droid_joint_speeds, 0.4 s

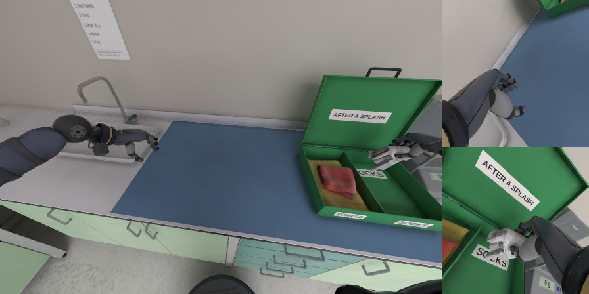R joints -14 116 -37 72 33 20 92, 470 -728 1068, 27 -6 -96, 93 -25 27, 13, tips 12 36 123, 22 63 125, 5 65 125, -13 60 122, -28 61 109. L joints 78 65 -76 105 95 -50 -13, 551 230 1075, 9 -11 -99, -65 75 -14, 45, tips 15 -17 124, 21 -77 125, 4 -77 126, -13 -78 122, -28 -80 109. Torso joints 761. Base. Head -6 43. Camera 133 -8 1478, 73 -7 -68, -10 -100 0

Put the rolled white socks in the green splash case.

[-0.18, -0.41, 0.29, -0.21, -0.10, -0.12, -0.20, 1.00, 0.000, 0.000, 0.000, 0.000, 0.000, 0.000, 0.000, 0.000, 0.000, 0.000, 0.000, 0.000, 0.000, 0.000, 0.000, 0.00, 0.00, 0.00, 0.00, 0.00, 0.00, 0.00, 0.52, 0.000, 0.000, 0.000, 0.000, 0.000, 0.000, 0.000, 0.000, 0.000, 0.000, 0.000, 0.000, 0.000, 0.000, 0.000, 0.000, 0.000, 0.000, 0.000, 0.00, 0.00]
